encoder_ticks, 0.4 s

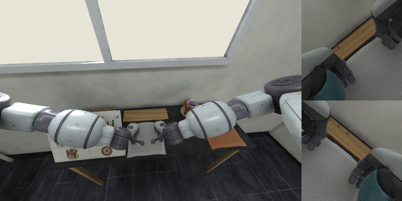R joints 100 44 -125 130 18 -67 102, 514 -96 40, 2 0 -100, 99 16 1, 50, tips 21 23 153, 30 93 155, 6 93 155. L joints 99 41 -124 129 19 -69 104, 513 69 40, 3 0 -100, -98 17 -2, 50, tips 21 -23 153, 30 -93 155, 6 -93 155. Torso joints 530. Base. Head -5 42. Camera 159 -7 693, 74 -6 -67, -9 -100 0
3187,2554,627,3526,2258,1287,3214,50,21,23,153,30,93,155,6,93,155,3180,2514,635,3520,2259,1265,3228,50,21,-23,153,30,-93,155,6,-93,155,530,0,0,2048,1991,2526

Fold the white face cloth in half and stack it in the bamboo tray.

3172,2549,625,3515,2238,1288,3221,50,21,23,153,30,93,155,6,93,155,3164,2513,634,3509,2243,1270,3231,50,21,-23,153,30,-92,155,6,-92,155,530,0,0,2048,1991,2526
